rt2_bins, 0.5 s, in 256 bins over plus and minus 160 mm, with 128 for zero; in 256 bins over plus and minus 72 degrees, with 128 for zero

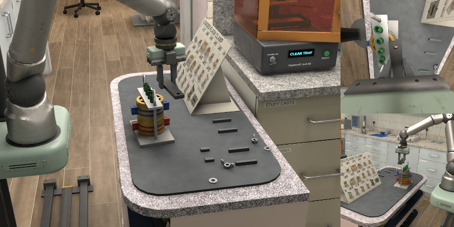R 463 18 195, 1 0 -100, 98 21 0, 29. Base. Camera 283 -1300 741, 13 89 -44, 99 -15 -3

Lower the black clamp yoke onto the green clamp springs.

0 85 168 143 128 128 121 209 128 128 128
